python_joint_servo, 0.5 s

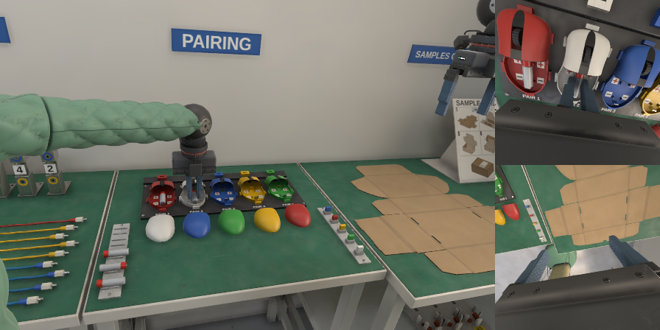R joints -16 126 25 111 124 -83 32, 644 -439 332, 0 0 -100, 0 -100 0, 110. L joints 98 33 -105 89 96 -78 53, 863 129 27, 0 0 -100, -3 -100 0, 13. Torso joints 529. Base. Camera 123 217 494, 85 -27 -45, -26 -96 8
right.servo_j([-0.275, 2.199, 0.436, 1.934, 2.164, -1.441, 0.550])
right.gripper.move(0.110)
left.servo_j([1.709, 0.583, -1.841, 1.562, 1.683, -1.367, 0.922])
left.gripper.move(0.013)
torso.move(0.529)
base.move(0.000, 0.000, 0.000)

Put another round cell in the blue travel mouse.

right.servo_j([-0.275, 2.198, 0.435, 1.934, 2.163, -1.440, 0.550])
left.servo_j([1.712, 0.585, -1.838, 1.563, 1.685, -1.373, 0.921])
left.gripper.move(0.025)
